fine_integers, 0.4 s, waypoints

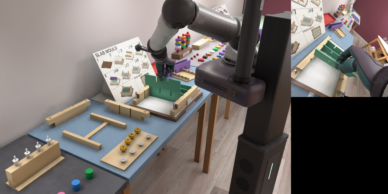R 418 92 1013, 7 -5 -100, 43 -90 7, 0, tips 15 38 125, 21 53 125, 4 53 123, -9 40 66, -22 39 60. Base. Camera -552 928 1524, 72 -54 -44, -60 -80 1
41841,9250,101276,29997,6903,840,0,1479,3824,12471,2079,5318,12496,355,5253,12345,-942,4021,6614,-2152,3931,5950,0,0,0

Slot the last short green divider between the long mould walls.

41447,10067,99727,30039,6525,790,0,1583,4868,12152,2039,4827,12309,409,4843,12178,-965,4026,6645,-2140,3933,5948,-2,1,0
